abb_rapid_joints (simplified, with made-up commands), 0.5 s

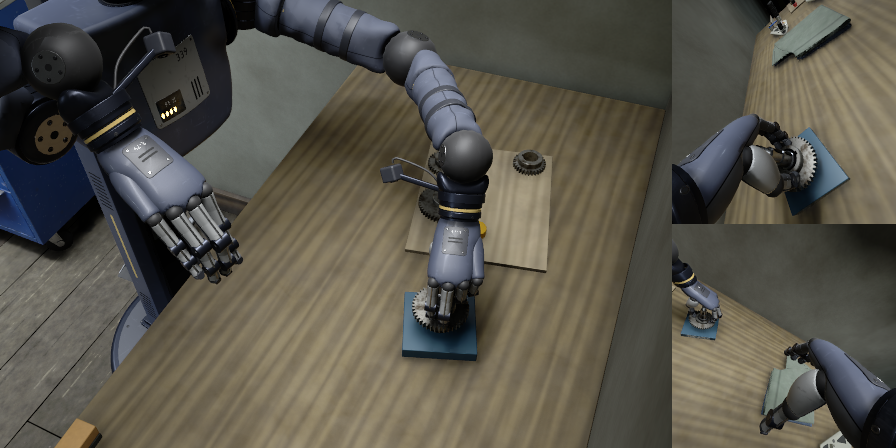R joints -4 131 29 116 111 -61 45, 463 -275 1149, 0 0 -100, 100 0 0, 96, tips 15 -12 123, 21 106 124, 4 106 125, -13 107 122, -28 104 102. L joints 75 17 -71 67 83 -62 -20, 641 -9 878, 1 0 -100, -43 90 -1, 38, tips 16 -17 124, 25 -70 126, 7 -70 126, -10 -43 56, -22 -42 51. Torso joints 615. Base. Camera 917 -568 1683, -45 53 -72, 80 60 -5
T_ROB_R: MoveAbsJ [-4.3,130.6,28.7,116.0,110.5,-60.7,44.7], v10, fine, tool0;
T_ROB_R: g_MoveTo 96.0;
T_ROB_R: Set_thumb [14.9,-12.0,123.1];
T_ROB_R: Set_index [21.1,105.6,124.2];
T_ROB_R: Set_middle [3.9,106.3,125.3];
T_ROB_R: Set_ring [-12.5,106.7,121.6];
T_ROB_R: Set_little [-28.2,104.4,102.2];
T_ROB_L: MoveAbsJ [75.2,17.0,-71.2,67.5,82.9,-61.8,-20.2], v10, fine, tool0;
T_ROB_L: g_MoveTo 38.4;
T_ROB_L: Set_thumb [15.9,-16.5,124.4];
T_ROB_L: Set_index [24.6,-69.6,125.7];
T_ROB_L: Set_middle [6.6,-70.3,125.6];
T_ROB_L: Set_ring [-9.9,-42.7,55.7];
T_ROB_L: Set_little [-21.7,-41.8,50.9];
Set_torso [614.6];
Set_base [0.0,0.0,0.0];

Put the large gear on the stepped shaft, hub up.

T_ROB_R: MoveAbsJ [-4.2,130.5,28.7,116.1,110.5,-60.8,44.7], v10, fine, tool0;
T_ROB_L: MoveAbsJ [73.6,16.9,-71.5,67.0,82.2,-60.3,-20.9], v40, fine, tool0;
T_ROB_L: g_MoveTo 23.5;
T_ROB_L: Set_thumb [18.1,-44.3,117.4];
T_ROB_L: Set_index [22.6,-56.2,122.2];
T_ROB_L: Set_middle [5.6,-56.9,121.1];
T_ROB_L: Set_ring [-10.0,-42.9,55.4];
T_ROB_L: Set_little [-21.3,-41.8,50.9];
Set_base [0.1,0.0,0.0];
